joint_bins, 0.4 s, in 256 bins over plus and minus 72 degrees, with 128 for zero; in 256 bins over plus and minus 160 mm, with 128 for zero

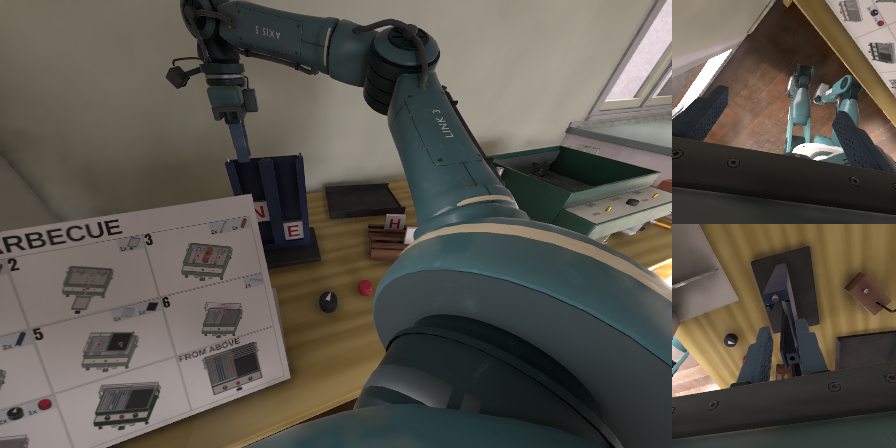R joints -51 143 63 65 -62 102 -28, 530 -300 1038, -1 0 -100, 79 -61 -1, 25. L joints 154 59 -110 107 -48 115 -128, 309 288 1110, 0 1 -100, 0 -100 -1, 110. Torso joints 249. Base. Head -50 36. Camera 86 -67 1193, 52 -62 -59, -77 -64 0

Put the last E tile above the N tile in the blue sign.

129 129 128 126 129 130 127 59 128 128 128 128 128 128 128 255 128 128 128 128 128 128
